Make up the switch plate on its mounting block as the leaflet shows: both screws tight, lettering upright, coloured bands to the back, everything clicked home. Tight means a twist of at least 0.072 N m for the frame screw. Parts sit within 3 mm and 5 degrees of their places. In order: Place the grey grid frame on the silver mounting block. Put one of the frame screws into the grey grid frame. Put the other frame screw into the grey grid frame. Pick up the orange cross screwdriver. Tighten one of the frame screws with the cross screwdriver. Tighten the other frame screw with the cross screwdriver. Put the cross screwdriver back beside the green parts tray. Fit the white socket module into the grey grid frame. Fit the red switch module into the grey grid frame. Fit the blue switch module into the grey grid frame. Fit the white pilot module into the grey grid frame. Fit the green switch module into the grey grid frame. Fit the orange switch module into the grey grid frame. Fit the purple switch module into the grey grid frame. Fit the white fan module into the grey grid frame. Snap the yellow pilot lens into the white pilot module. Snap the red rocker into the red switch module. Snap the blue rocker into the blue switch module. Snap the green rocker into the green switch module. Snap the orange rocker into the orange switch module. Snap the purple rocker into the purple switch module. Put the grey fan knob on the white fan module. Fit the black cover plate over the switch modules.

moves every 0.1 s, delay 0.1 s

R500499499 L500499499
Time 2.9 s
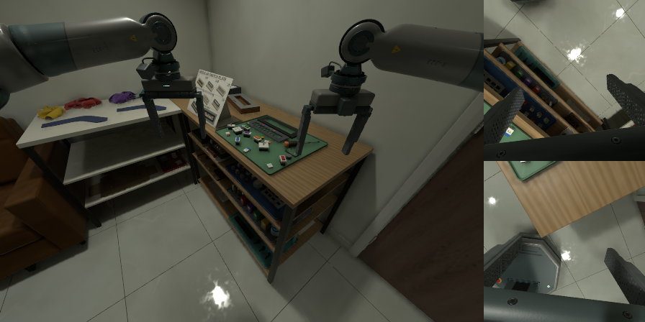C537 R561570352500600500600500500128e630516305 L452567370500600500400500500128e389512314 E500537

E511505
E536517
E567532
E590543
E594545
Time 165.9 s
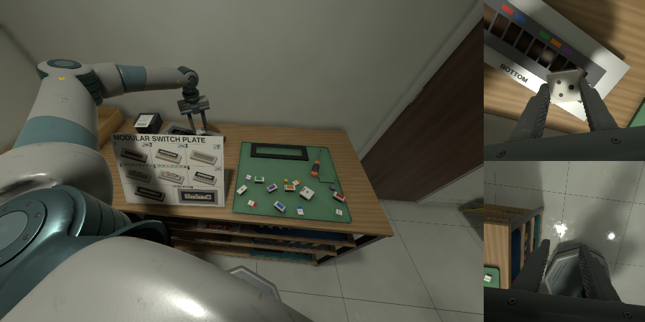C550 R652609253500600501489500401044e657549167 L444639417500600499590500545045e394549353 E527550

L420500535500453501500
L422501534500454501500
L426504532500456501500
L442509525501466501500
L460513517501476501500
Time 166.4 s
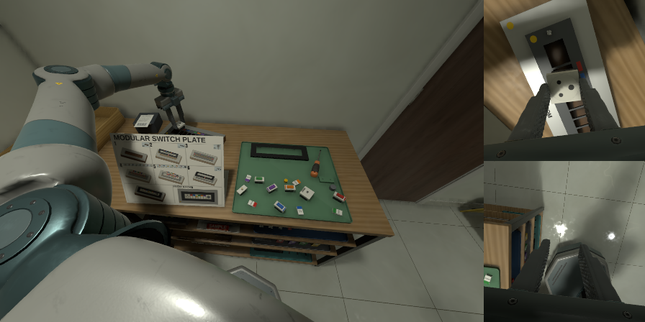C550 R652609253500600501489501401044e657549167 L414640430501600499547501588045e391551351 E527550

L479512509
L491507503
hold
hold
L499499499
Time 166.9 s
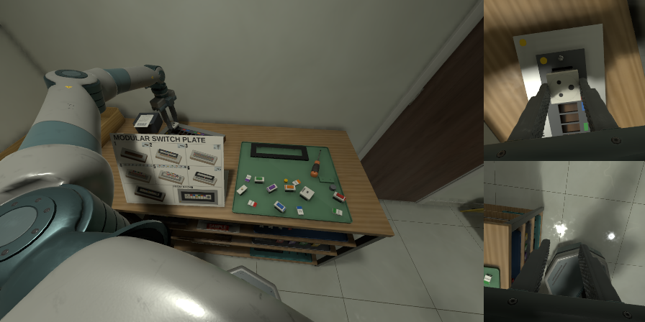C550 R652609253500600500489500401044e657549167 L407643433500600500533500594045e393554352 E527550

hold
hold
L501507499
L501515498
L501517498
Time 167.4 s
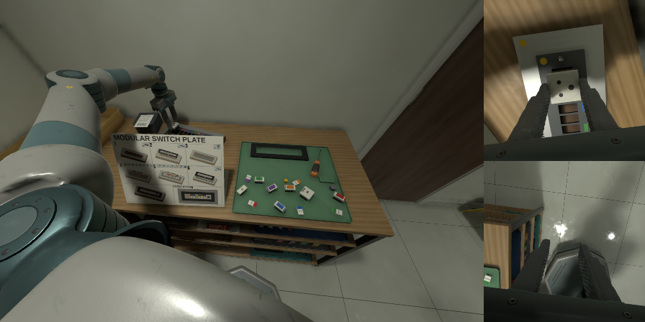C550 R652609253500600501489500401044e657549168 L407645434500600500533500594045e394555352 E527550

L500515498
L500512499
L500513498
L500510499
L499507499
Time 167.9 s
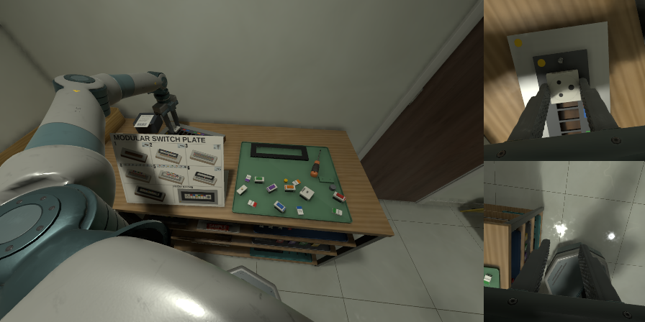C550 R652609253500600501489501401044e657549168 L407650433500600500533500594045e395557353 E527550

hold
hold
hold
L499506499
L499513499
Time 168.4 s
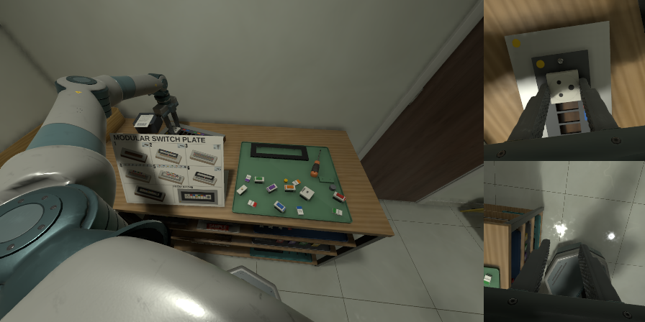C550 R652609253500600500489500401044e657549167 L407652433500600500533500594045e395558353 E527550

L500517499
L500517499e508507503
L499517499e508506504
L499516499
L499507499
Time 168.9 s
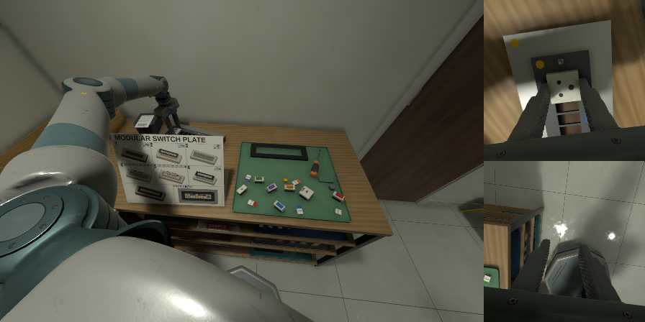C550 R652609253499600501489501401044e656549169 L407654435500600500533500594045e396560355 E527550

L499499499
L499497499
hold
hold
hold
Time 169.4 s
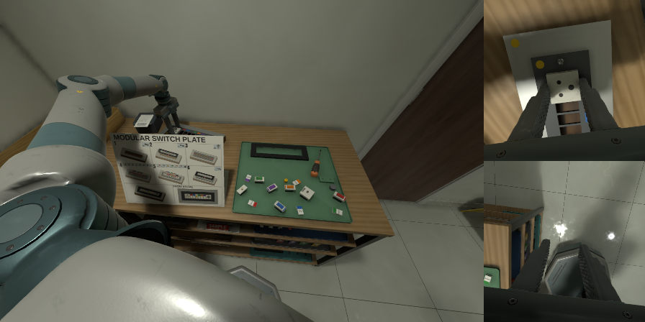C550 R652608253500600500489500401044e657549168 L407653433500600500533500594045e396558353 E527550

hold
hold
L499497500500500500510
hold
hold
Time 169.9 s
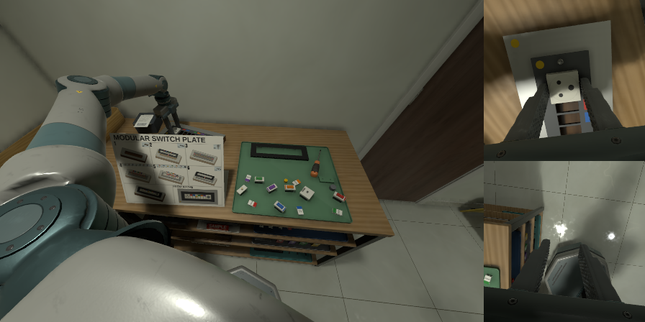C550 R652608253500600501489500401044e657549167 L407653433500600500533500594055e395558353 E527550

hold
L500493498
L500482498500501500500
L512475493500504500500
L532473485500509500500
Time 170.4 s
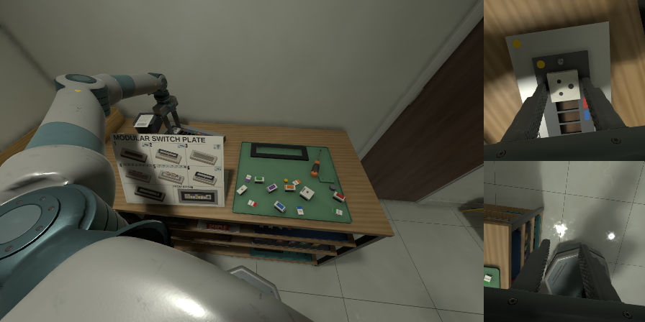C550 R652608253500600500489500401044e657549167 L407649433500600500534500594055e394556352 E527550

L553479475500514500500
L569487467500518500500
L578493464500521500503e501489501
L581497462500522500500e508492506
L582498461500522500500e516492509
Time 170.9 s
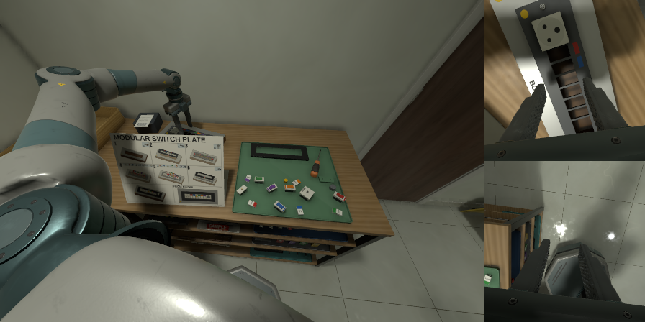C550 R652608253500600500489500401044e657549168 L429644424499600500552500586058e391552351 E527550

L582499460499522499500
L582499461499522499500
L582499461499522499500
L582499461500523499500
L582499461500523500500e543498520
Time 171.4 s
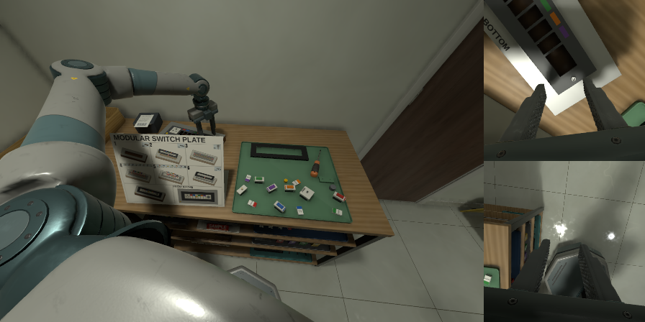C550 R652609253500600500489500401044e657549168 L461644410500600500575500567058e399550355 E527550

L582499461500522499500e549497521
L582499461500522499500e554497521
L581499461499522499500e556499519
L581499460499522500500e559500517
Re501499503 L580499459499522500500e564501516
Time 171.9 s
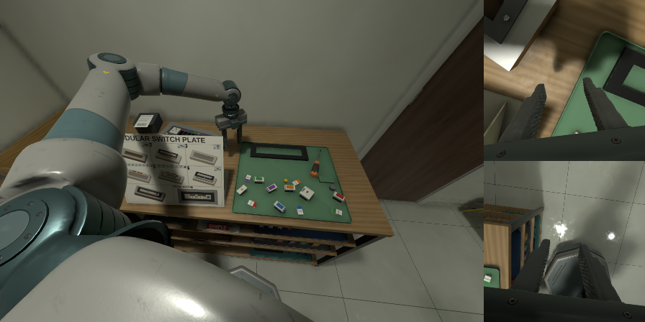C550 R652609253500600500489500401044e656549168 L492644395500600500591500541058e416549363 E527550

L580499458500522500500e567502513
L579499457500523499500e569503510
L578500455500523499500e570504507
L578499455500522499500e572504503
L577499454500522499500e574504499
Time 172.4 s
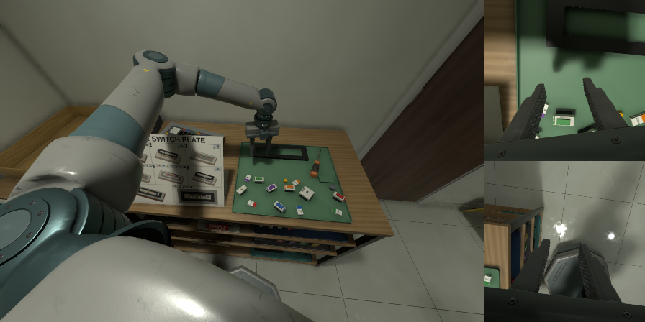C550 R652609253500600500489500401044e656549167 L524644379499600500599501512058e441549368 E527550

L577500454500522499500e576506495
L577499454500522499500e577506491
L577499454500522499500e578506486
L577498454500522499500
L577499454500522499500
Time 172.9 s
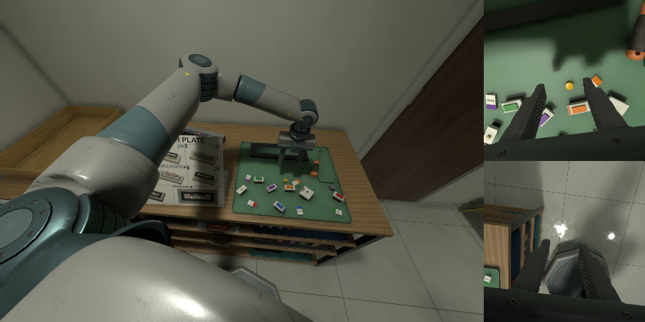C550 R651609253500600501489500401044e656549168 L557644360500600500598500480058e476551365 E527550

L577499454500523499500
L577499454500523499500
L577500453500522499500
L575504454500522499500
L572511456500521499500
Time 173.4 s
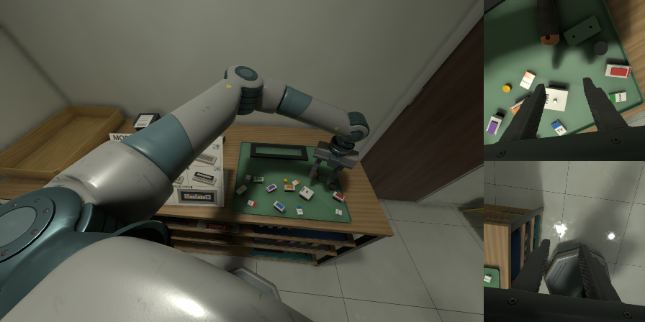C550 R651609253500600500489500401044e656549168 L584644345499600500589500454058e499554356 E527550

L559520464500518499500
L540527475501513499500
L521526487501508499500
hold
hold
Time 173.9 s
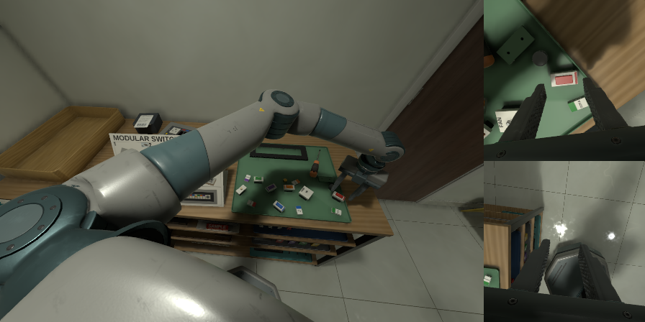C550 R651609253500600501489500401044e655549168 L603653333499600500578500437058e521563340 E527550

L499502500
hold
hold
hold
L498504501500501500500
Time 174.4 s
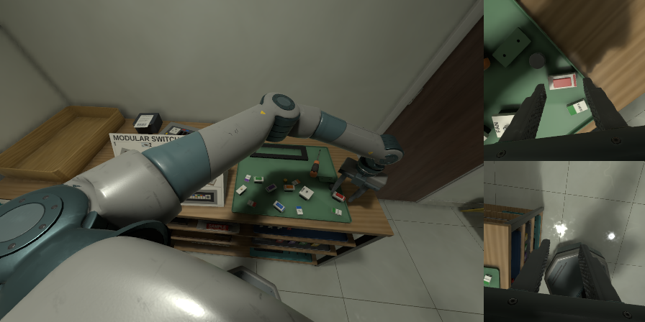C550 R651609253500600501489501401044e656549168 L603654333500600500577500437058e521563340 E527550

L498509502
L498514502
L498515501500501500500
L498513500
L499509500
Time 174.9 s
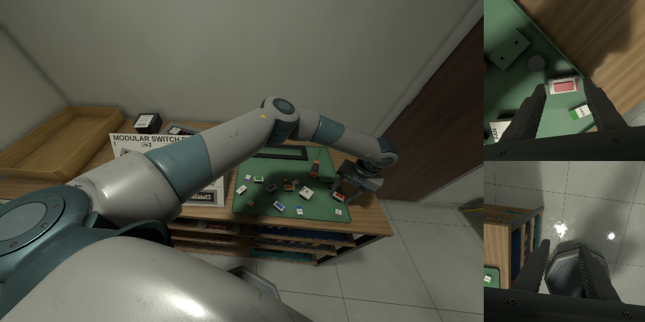C550 R651609253500600501489500401044e656549168 L603658334500600500577500436058e521566339 E527550

hold
hold
hold
L498499499500500500460
L498499499500500500460
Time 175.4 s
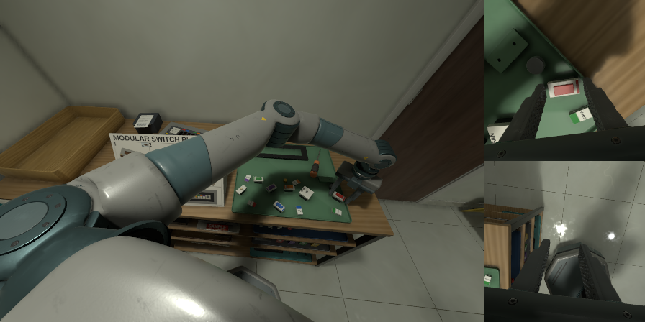C550 R651609253500600501489500401044e656549168 L603660334500600500576500435052e522567338 E527550

L498499499500500500460
L499499499500500500490
L499499500500500500490
L499499500500500499490
hold
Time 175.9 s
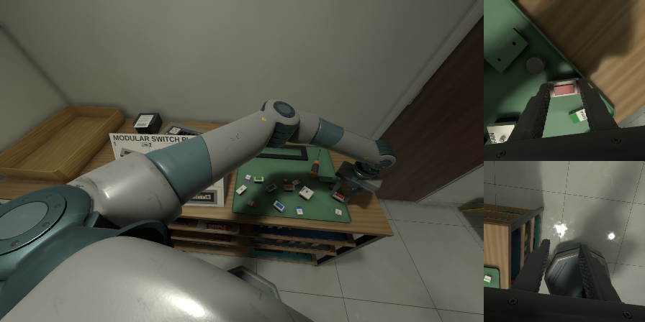C550 R651609253500600501489500401044e656549168 L603660334500600500576500435045e522567338 E527550

hold
hold
hold
hold
hold
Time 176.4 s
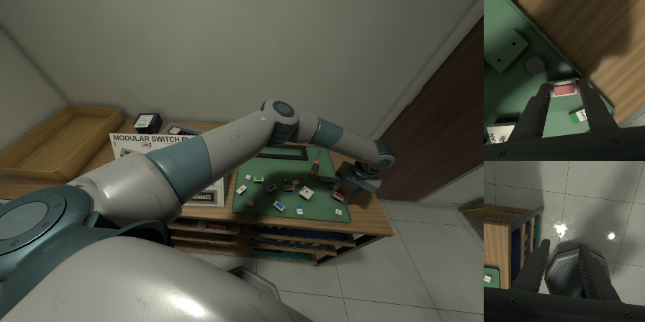C550 R651609253500600501489500401044e656549168 L603660334500600500576500435045e521567339 E527550

L498488499
L497476500500498500500
L491456503500494500500
L481444508500489500500
L463445518500484501500
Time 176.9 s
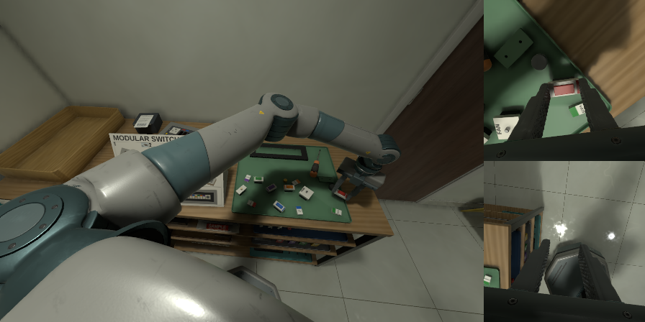C550 R651609253499600501489500401044e656549168 L602653335500600500578500438045e520564340 E527550

L445456527500481501500
L430473534499479501500e439474543
L423486538499478500500e431482542
Re501499501 L420494540499477500500e428487538
L418498540499477501500e425492533
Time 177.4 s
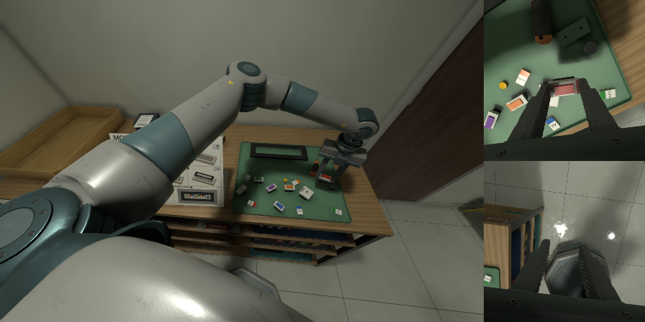C550 R651609253500600501489500401044e656549168 L578639347501600500593499463045e495550358 E527550

Re501499501 L419499540500477501500e426493528
L419500539500478501500e424495523
L419500539500478501500e424495518
L419500540500478501500e424494513
Re501502504 L419499540500477501500
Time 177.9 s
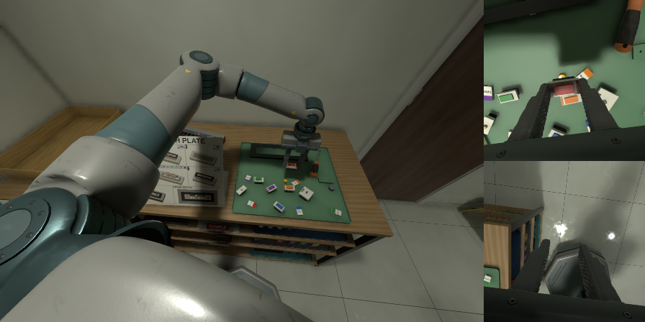C550 R651609253500600501489501401044e656549168 L550640361500600500599500489045e471548366 E527550

L419498540500477500500
L419498539499477500500
L419500540500478500500
L419500540500478501500
L420499540500478501500
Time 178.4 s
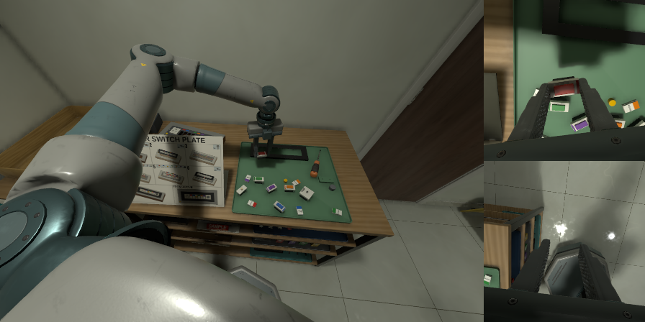C550 R652609253500600501489501401044e656549168 L520639377501600500598499520045e441545368 E527550

L420499540500477501500
L420499540500477500500
L419499540500477500500
L419500540500478500500e446502481
L419500540500478500500e454501482
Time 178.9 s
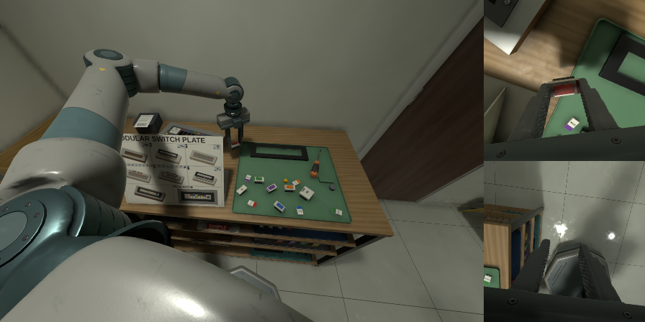C550 R652609253500600501489501401044e656549167 L486639394500600500586500551045e411547361 E527550

L420499540501478501500
L420499540501477501500
L420499540501477501500
L419499540500477500500
L419500540500478500500
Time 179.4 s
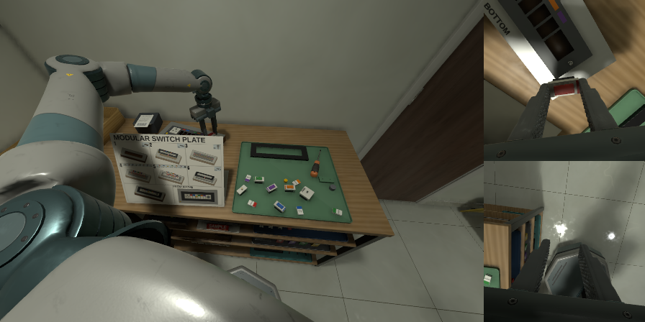C550 R652609253500600501489501401044e657549168 L459639408500600500569500572045e398547355 E527550

L419500539500478500500e483502489
L420500539501478501500
L423500539501478501500
L427503536501479501500
L442509528501484501500
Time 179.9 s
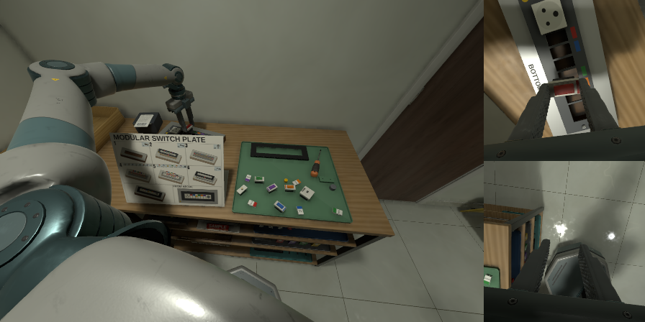C550 R652608253500600501489501401044e657549168 L428639424501600499545500589045e391548351 E527550

L459513520501489501500
L477512511
hold
hold
hold
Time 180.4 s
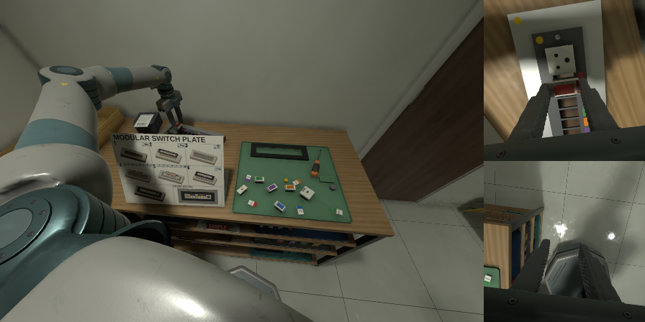C550 R652608253500600500489500401044e657549167 L415643431500600500533500594045e392552351 E527550

hold
hold
hold
L501499498
L502499498
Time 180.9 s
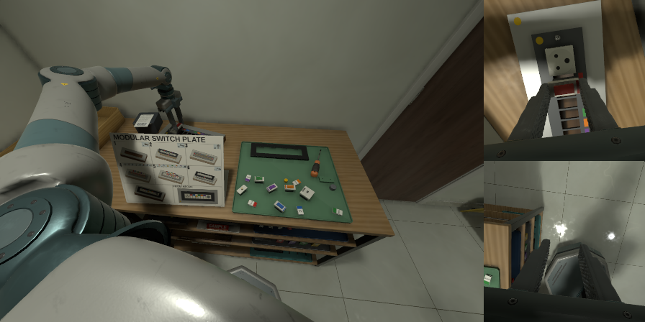C550 R652608253500600500489500401044e657549168 L415643431500600500534500594045e392552352 E527550

hold
hold
hold
L500507499
L500515499
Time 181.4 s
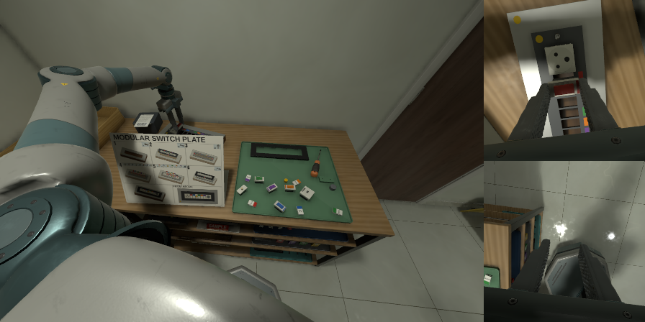C550 R652608253500600500489500401044e657549168 L415643430500600500534500594045e392552352 E527550

L500517498
L500514499
L500511498
L500510499
L500510499
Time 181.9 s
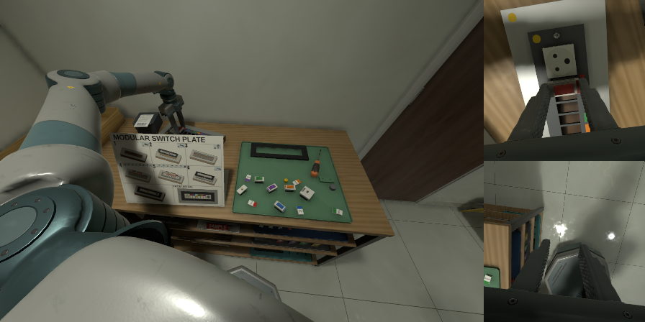C550 R652608253500600500489500401044e657549168 L416649430500600500534500594045e394554352 E527550

L500513499
L499518499
L499522499
L499526499
L499529499
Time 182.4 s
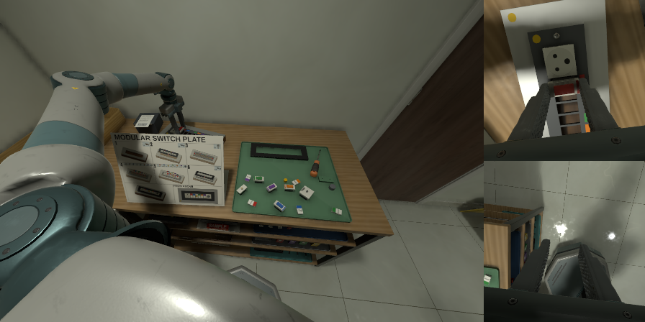C550 R652609254499600501489501401044e656549170 L415649432500600500534500594045e394556355 E527550

L499530499
L499528498
L499519498
L499510499
L499508499
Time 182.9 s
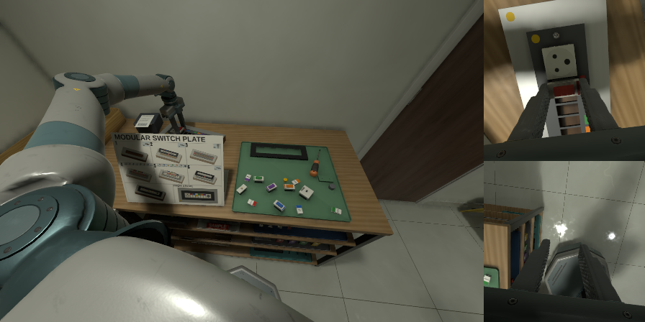C550 R652609254500600501489501401044e656549170 L415650432499600501533499594045e395556355 E527550

hold
hold
hold
hold
L499514499
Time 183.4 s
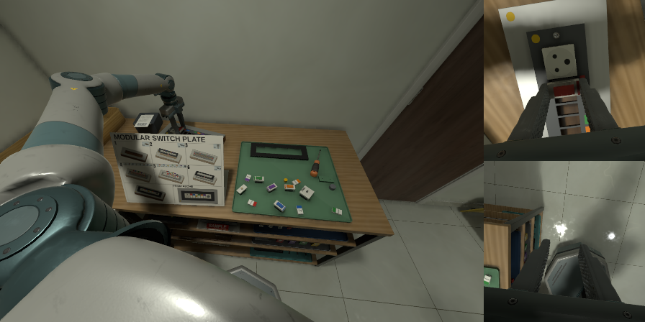C550 R652608253500600501489501401044e657549169 L415650431499600501533499594045e394556354 E527550

L499519499
L499525499
L499529499
L499530499
hold
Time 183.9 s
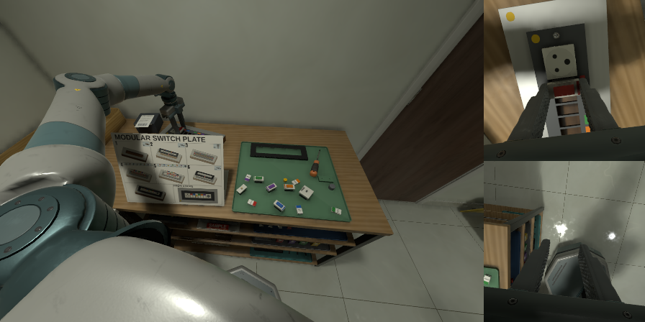C550 R652609254499600501489501401044e656549171 L415651433499600501533499594045e395557356 E527550

hold
hold
hold
hold
L498512499
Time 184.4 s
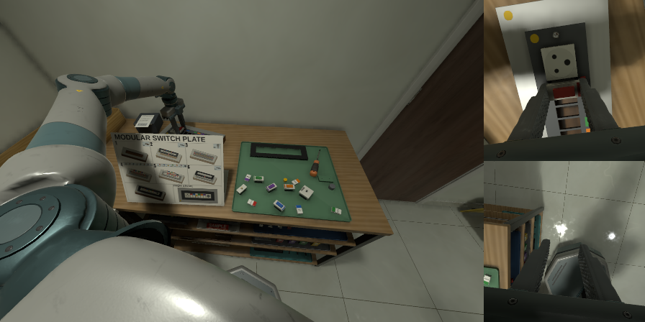C550 R652609254500600501489501401044e656549171 L415652433500600501533499594045e395558356 E527550

L498503499
L499501499
L499500499
hold
hold
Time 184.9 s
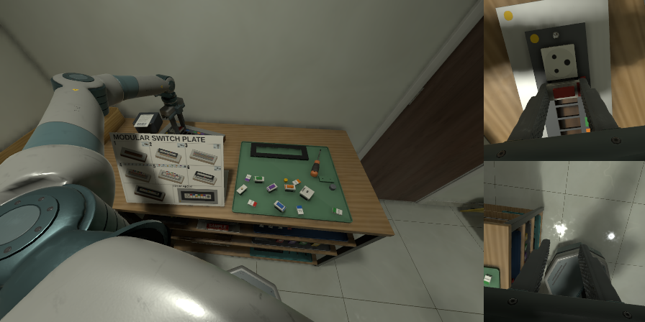C550 R652608253500600500489500401044e657549168 L416652431499600500534500594045e394556353 E527550

hold
hold
L499490499
L499481499e499488500
L499477499e499488501
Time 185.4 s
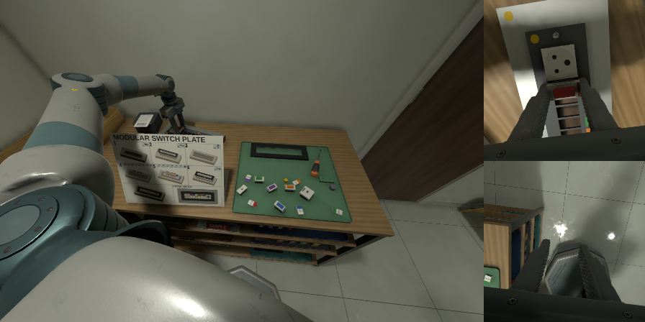C550 R652608253500600500489500401044e657549168 L415651430500600500534500594045e394556352 E527550

L500481499
L500489498
hold
hold
hold
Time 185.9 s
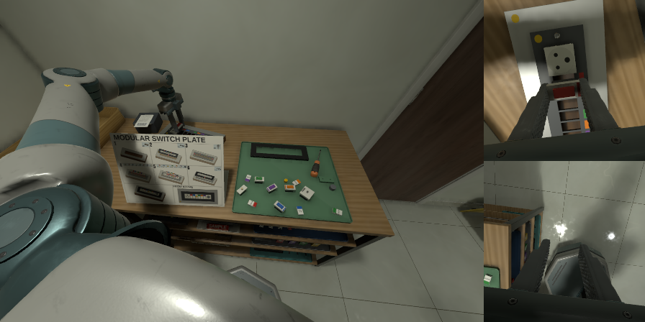C550 R652608253500600500489500401044e657549168 L415646430500600500533500594045e393553352 E527550

hold
L498502499
L497506500
L497508500
L498509500
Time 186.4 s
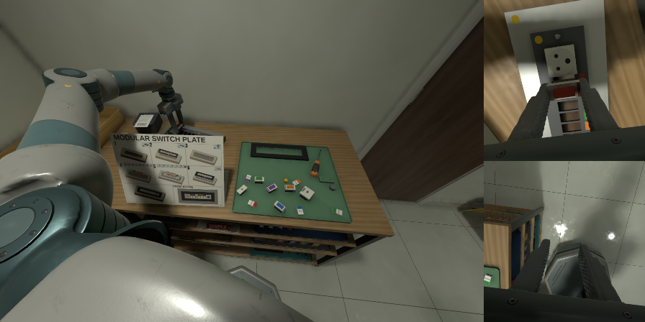C550 R652608253500600501489500401044e657549168 L415647430500600500534500594045e393554352 E527550

L499511499
L500512499
L500510499
hold
hold
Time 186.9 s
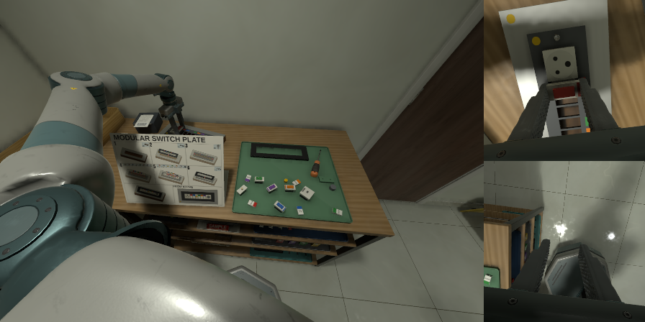C550 R652608253500600500489500401044e657549168 L415651430500600500534500594045e394555352 E527550

hold
hold
L499507499
L499514499
L499519499
